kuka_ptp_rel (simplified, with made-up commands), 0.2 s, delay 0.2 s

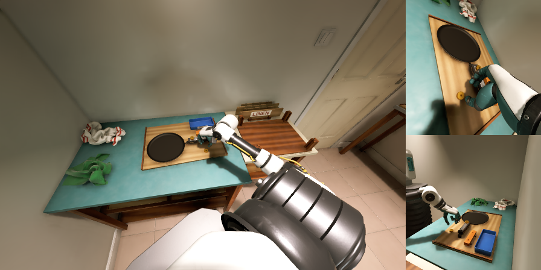R joints -4 46 111 50 -63 -6, 434 -373 883, 1 0 -100, 94 34 1, 32, tips 15 23 124, 23 71 125, 6 70 125, -10 40 66, -22 39 59. Torso joints 391. Base. Head -38 47. Camera 59 -55 1493, 53 -42 -74, -62 -79 1

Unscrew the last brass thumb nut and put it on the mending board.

PTP_REL {A1 4.63, A2 -6.81, A3 -1.68, A4 -9.03, A5 -5.17, A6 4.01}
GRIP(35.3)
